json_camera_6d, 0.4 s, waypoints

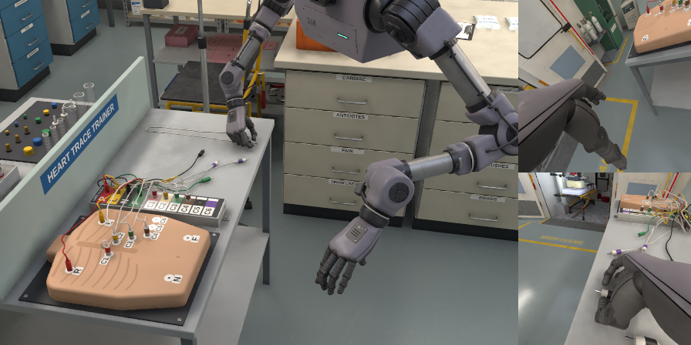R -20 -97 2010, 49 76 42, -33 61 -72, 11, tips 15 29 108, 22 64 110, 5 44 72, -11 40 64, -27 37 58. L 185 219 1290, 1 83 56, 83 -32 46, 96, tips 15 12 123, 26 -105 124, 5 -106 125, -16 -106 122, -40 -102 103. Base. Camera 1044, -1 -83 -56
{"right": {"position": [-0.020, -0.097, 2.010], "rotation": [0.805, -0.217, -0.552, -0.327, 0.614, -0.718], "gripper": 0.011, "thumb": [0.015, 0.029, 0.108], "index": [0.022, 0.064, 0.110], "middle": [0.005, 0.044, 0.072], "ring": [-0.011, 0.040, 0.064], "little": [-0.027, 0.037, 0.058]}, "left": {"position": [0.185, 0.219, 1.290], "rotation": [-0.559, -0.460, 0.690, 0.829, -0.317, 0.460], "gripper": 0.096, "thumb": [0.015, 0.012, 0.123], "index": [0.026, -0.105, 0.124], "middle": [0.005, -0.106, 0.125], "ring": [-0.016, -0.106, 0.122], "little": [-0.040, -0.102, 0.103]}, "base": [0.000, 0.000, 0.000]}

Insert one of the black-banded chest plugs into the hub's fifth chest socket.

{"right": {"position": [-0.032, -0.109, 2.008], "rotation": [0.749, -0.153, -0.644, -0.457, 0.584, -0.670], "gripper": 0.010, "thumb": [0.015, 0.029, 0.108], "index": [0.022, 0.064, 0.110], "middle": [0.005, 0.044, 0.074], "ring": [-0.012, 0.040, 0.065], "little": [-0.027, 0.037, 0.058]}, "left": {"position": [0.184, 0.219, 1.291], "rotation": [-0.559, -0.460, 0.690, 0.829, -0.317, 0.461], "gripper": 0.096, "thumb": [0.015, 0.012, 0.123], "index": [0.026, -0.105, 0.124], "middle": [0.005, -0.106, 0.125], "ring": [-0.016, -0.106, 0.122], "little": [-0.040, -0.102, 0.103]}, "base": [0.000, 0.000, 0.000]}
